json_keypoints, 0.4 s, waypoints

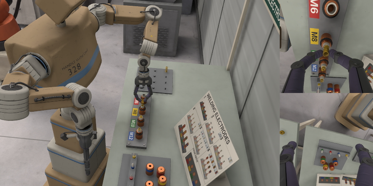R 318 -343 275, 0 0 -100, -50 87 0, 126, tips 0 -74 146, 0 74 147. L 323 212 111, 9 -20 -98, 90 45 0, 10, tips 0 13 146, 0 -14 147. Base. Camera 758 -942 1245, -27 70 -66, 92 39 4
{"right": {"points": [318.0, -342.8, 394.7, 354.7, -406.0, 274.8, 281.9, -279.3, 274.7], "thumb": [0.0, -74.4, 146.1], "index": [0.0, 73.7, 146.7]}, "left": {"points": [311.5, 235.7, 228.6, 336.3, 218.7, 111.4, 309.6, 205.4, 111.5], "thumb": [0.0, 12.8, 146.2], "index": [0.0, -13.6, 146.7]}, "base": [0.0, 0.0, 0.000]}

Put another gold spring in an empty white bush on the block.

{"right": {"index": [0.0, 73.6, 146.8]}, "left": {"points": [323.5, 210.3, 225.3, 335.0, 209.1, 105.5, 317.1, 200.2, 105.5], "thumb": [0.0, 10.0, 145.0], "index": [0.0, -8.2, 144.6]}, "base": [0.5, -0.1, 0.000]}
